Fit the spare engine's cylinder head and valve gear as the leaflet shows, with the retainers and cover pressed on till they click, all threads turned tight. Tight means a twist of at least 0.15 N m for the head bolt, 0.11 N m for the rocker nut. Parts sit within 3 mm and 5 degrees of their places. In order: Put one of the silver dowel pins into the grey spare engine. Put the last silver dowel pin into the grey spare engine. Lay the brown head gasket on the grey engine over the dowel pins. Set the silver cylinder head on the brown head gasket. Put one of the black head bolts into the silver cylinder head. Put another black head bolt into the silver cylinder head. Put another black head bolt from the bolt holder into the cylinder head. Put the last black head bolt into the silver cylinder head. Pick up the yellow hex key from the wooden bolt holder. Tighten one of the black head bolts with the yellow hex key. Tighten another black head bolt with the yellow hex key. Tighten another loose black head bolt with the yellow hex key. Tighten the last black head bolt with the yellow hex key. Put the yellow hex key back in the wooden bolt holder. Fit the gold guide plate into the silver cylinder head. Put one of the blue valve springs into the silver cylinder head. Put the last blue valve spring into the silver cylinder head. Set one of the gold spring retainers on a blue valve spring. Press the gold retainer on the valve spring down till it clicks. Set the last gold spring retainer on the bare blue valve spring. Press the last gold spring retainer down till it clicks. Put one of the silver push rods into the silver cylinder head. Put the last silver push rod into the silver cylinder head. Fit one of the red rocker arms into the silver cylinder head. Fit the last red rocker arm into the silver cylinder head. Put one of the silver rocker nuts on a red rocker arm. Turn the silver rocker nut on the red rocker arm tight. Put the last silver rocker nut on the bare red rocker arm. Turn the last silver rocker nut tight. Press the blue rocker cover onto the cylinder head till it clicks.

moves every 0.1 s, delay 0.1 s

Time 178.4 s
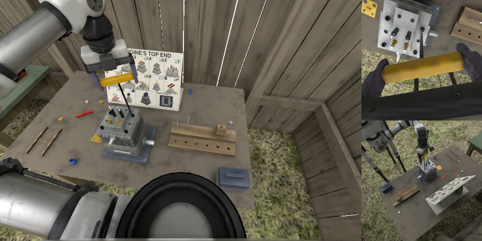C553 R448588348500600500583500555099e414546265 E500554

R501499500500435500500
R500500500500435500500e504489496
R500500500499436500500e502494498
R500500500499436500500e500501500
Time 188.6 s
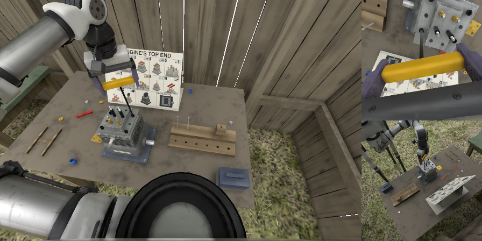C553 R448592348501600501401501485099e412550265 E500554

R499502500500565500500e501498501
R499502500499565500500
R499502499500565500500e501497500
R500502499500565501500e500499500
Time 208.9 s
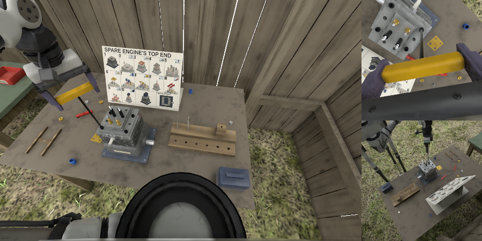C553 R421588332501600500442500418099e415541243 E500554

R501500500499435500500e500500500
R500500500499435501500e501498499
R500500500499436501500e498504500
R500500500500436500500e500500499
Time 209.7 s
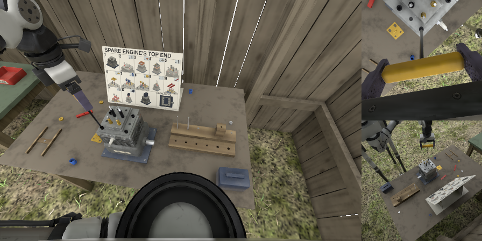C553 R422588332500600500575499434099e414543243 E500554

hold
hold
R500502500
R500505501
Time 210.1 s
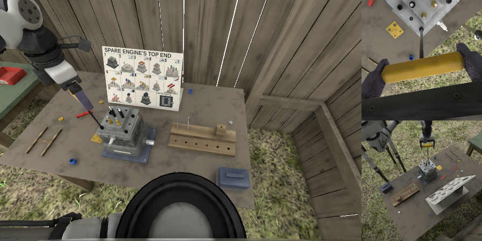C553 R422589332500600500575500434099e414543243 E500554

R500508501
R500508500500503500500
R500506500500524500500
R500503500501548500500
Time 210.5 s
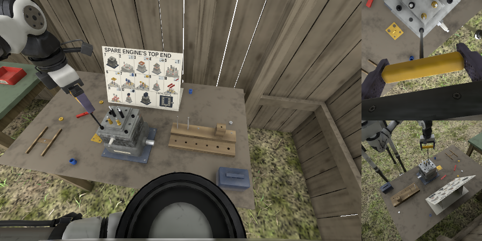C553 R422591332500600500568500426099e413545243 E500554

R500502500501562500500
R500502500501565500500e496514502
R500502500500565500500e498507501
R500502500500565500500e499504501
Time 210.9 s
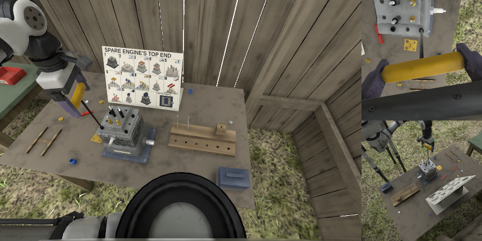C553 R422591333500600500488500401099e411550244 E500554

R500502500500566499500e500500499
R500502499500566499500
R500502499500566499500e500499499
R500502499500565500500
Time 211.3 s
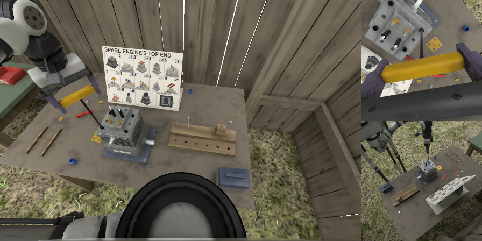C553 R422591333500600500415500447099e411550244 E500554

R500502499500565500500e501496499
R500502500500565500500e500501501
R500502500499565499500e501498500
R500502500499565500500e500500501
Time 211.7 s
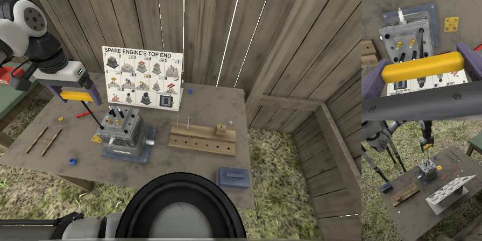C553 R422591333500600501406500533099e411550244 E500554

R500502499500565500500e499503501
R499502499500565500500e500499500
R499502499500565500500
R499502500500565500500e501497500
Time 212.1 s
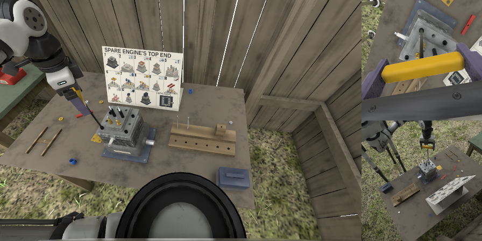C553 R422591333501600501467499594099e411551244 E500554

R500502500500565500500e500500501
R500502500500565500500e501496500
R500502500500565501500e500500501
R499502499500565500500
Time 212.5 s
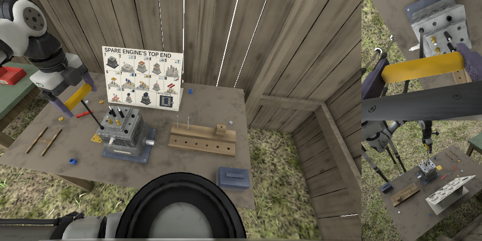C553 R422591333501600500552499585099e411550244 E500554

R499502500500565500500e500501500
R499502500500561500500e500500500
R500502500500540501500
R500502500500517501500
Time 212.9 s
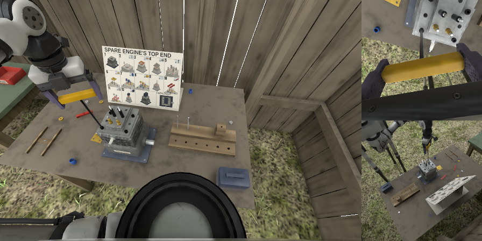C553 R422591333501600500597499524099e411551244 E500554

hold
R499502500500500500500
hold
hold
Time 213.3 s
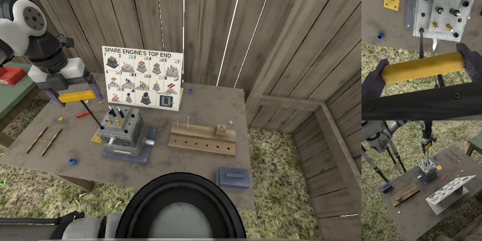C553 R422591333501600500598499521099e411551244 E500554

R500494500
R500488500500496500500
R500488500500475500500
R500495500499452501500
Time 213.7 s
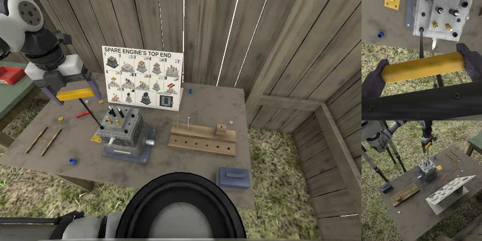C553 R422588333501600500595499532099e412549244 E500554

R500499500499438500500e508477495
R500500500499436500500
R500499500500436500500e505488496
R500500500500436500500e503494498
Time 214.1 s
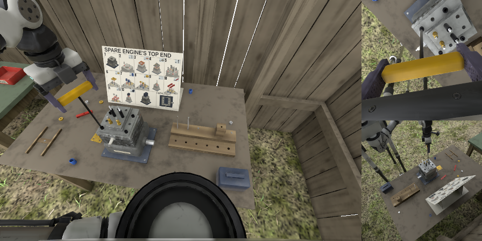C553 R422588332500600499547500588099e414542243 E500554

R500500500500436500500e500500499
R500500500499436500500e501497500
R500500500499436500500e499502501
R500500500500436500500e501498500
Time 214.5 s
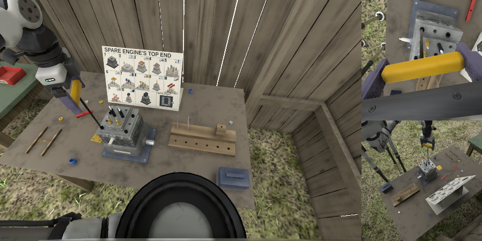C553 R422588332500600499452501588099e415540243 E500554

R500500500500435500500e498504500
R500499500500435500500e501498500
R500500500499436500500e499503501
R500500500499436500500e502496500
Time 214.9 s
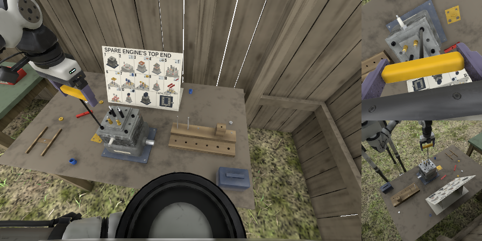C553 R422588332500600500402500518099e415541243 E500554

R500500500500436500500e499502500
R500500500500435500500e500500500
R500500500499435500500e498504501
R500500500499435500500e500499501
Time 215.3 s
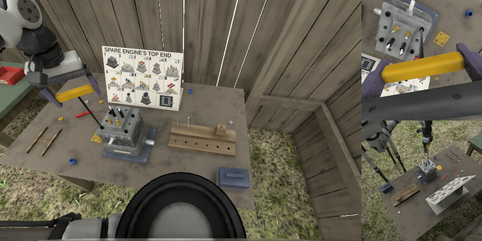C553 R422588332501600500424500435099e415541243 E500554

R500500500499436500500e500500500
R500500500499436500500e501497499
R500500500499436500500e500500500
R500499500499435501500e501498499
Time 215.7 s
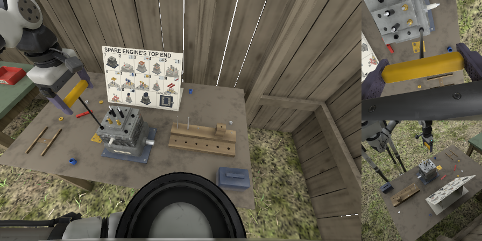C553 R422588333501600500502500400099e415541243 E500554

R500500500499435500500e500501500
R500500500500440500500e500500500
R500500500500460500500e499502500
hold
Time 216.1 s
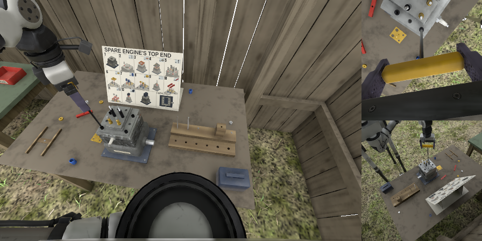C553 R422588333500600500571500430099e415541243 E500554

hold
R500500500500500500500
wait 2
R500502500
R500505500
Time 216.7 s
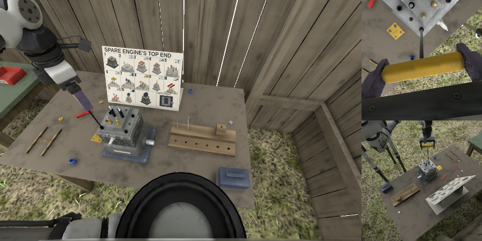C553 R422588332500600500573500432099e415541243 E500554

R500508500
R500509499500504500500
R500507499500524500500
R500503500500547500500
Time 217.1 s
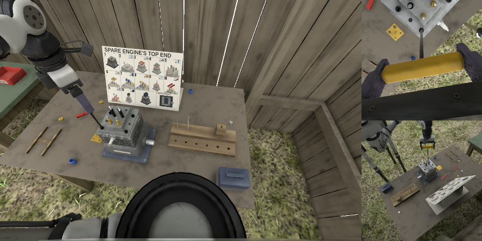C553 R422591332500600500565500424099e414543243 E500554

R500502500500562500500
R500502500500565500500
R500502499501565499500e496512501
R500502499500565499500e498507500
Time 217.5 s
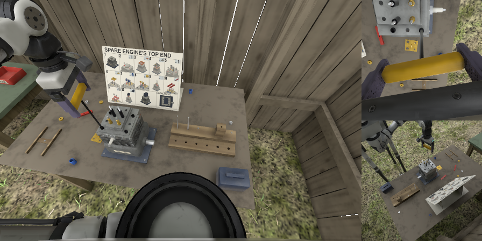C553 R422591333500600500485500401099e411550244 E500554

R500502499500566499500e499503500
R500502500500566500500e500501501
R500502499500566500500e499503501
R500502499500565500500e500500500
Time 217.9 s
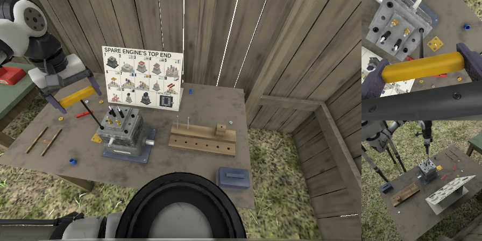C553 R422591333500600501413500450099e411550244 E500554

R500502499499565500500e499503501
R500502500499565500500e501496500
R499502499499565500500e500500501
R499502499499565499500e501497500
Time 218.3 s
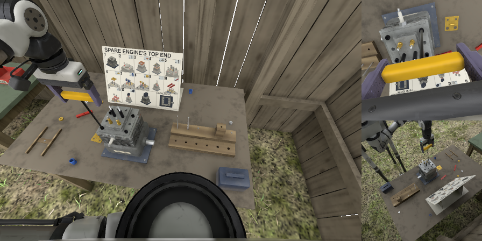C553 R422591333500600501407500536099e411550244 E500554

R499502499499565500500e500501501
R500502499499565500500e500500501
R500502499500565500500e500499501
R499502499500565500500
